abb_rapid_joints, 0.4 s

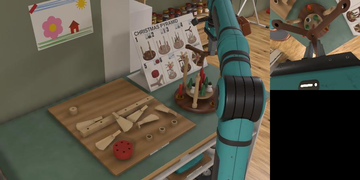R joints 65 7 77 0 95 75, 348 -601 243, 0 0 -100, 64 -77 0, 15. Camera -6 620 848, 43 -72 -55, -86 -52 0
MoveAbsJ [64.5,7.4,77.3,0.1,95.3,75.4], vmax, fine, tool0;
g_MoveTo 14.8;

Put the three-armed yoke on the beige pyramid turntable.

MoveAbsJ [64.5,7.1,78.9,0.1,94.0,75.5], vmax, fine, tool0;
g_MoveTo 0.1;
